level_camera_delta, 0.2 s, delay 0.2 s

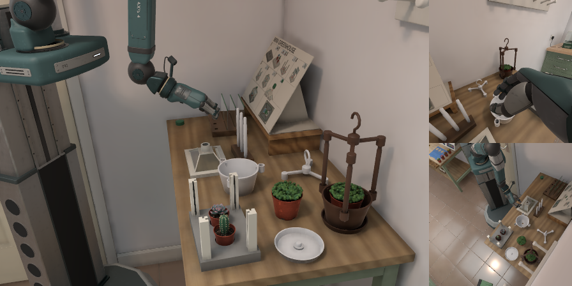R -31 413 1069, 50 74 45, 68 -1 -74, 19, tips 15 29 125, 24 62 126, 6 63 126. Base. Camera 652, -2 43 90, 100 5 0

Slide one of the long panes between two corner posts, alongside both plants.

R536500605493470506481t502518494i499490497m500491496 B500500500
